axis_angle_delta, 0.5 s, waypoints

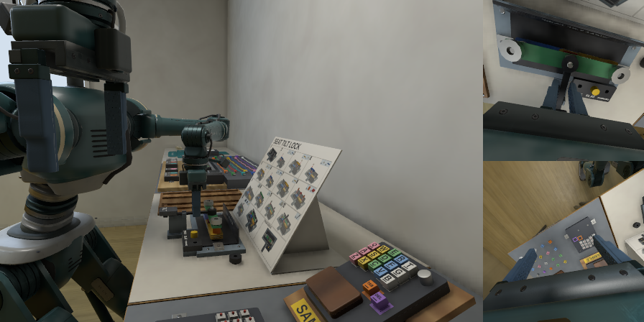R 334 -448 297, 0 0 -100, 0 100 0, 110. L 319 62 70, 0 -1 -100, 31 -95 1, 20. Base. Camera 518 -736 332, -9 99 -15, 100 9 1

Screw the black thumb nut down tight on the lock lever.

right position: 0.0 0.0 0.0
left position: 0.1 -0.1 1.2; rotation: 0.13 -0.31 0.94 0.8; gripper: 2.8
